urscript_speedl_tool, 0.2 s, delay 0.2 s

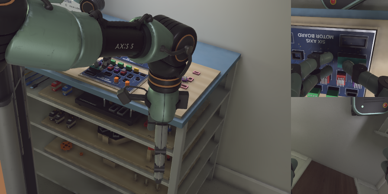R 57 516 598, 0 100 0, 0 0 100, 126, tips 0 -75 146, 12 74 147, -12 74 147. L -130 749 1335, 11 99 -5, -86 12 50, 14, tips 0 13 142, 12 -18 146, -12 -18 147. Base. Camera 1584, 4 55 83, 100 -6 0

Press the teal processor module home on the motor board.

speedl(in_tool([0.000, 0.005, -0.002, 0.00, 0.00, 0.00]), a=5) # right
rq_move(0) # right
set_thumb([0.000, 0.000, 0.000]) # right
set_index([0.000, 0.000, 0.000]) # right
set_middle([0.000, 0.000, 0.000]) # right
speedl(in_tool([-0.065, -0.129, -0.026, -0.04, -0.02, -0.17]), a=5) # left
rq_move(189) # left
set_thumb([0.000, -0.014, -0.004]) # left
set_index([0.000, 0.000, 0.000]) # left
set_middle([0.000, 0.000, 0.000]) # left
set_base([0.000, 0.000, 0.00])
